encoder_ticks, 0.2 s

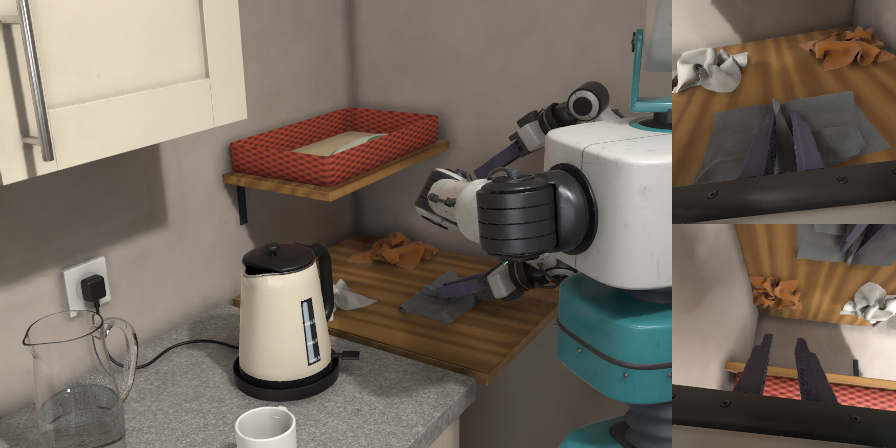R joints 49 7 -23 106 29 -93 8, 609 -42 247, 67 41 -62, -51 86 0, 31. L joints 79 -8 -123 76 -145 100 134, 571 66 17, 75 51 -42, 56 -83 0, 20. Torso joints 405. Base. Camera -736 741 672, 90 -30 -33, -33 -94 -4
2606,2124,1783,3252,2374,985,2143,31,2951,1961,643,2912,399,3183,3576,20,405,0,0,2048

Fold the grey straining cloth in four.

2607,2124,1783,3251,2374,985,2143,31,2950,1963,645,2912,401,3179,3574,17,405,0,0,2048
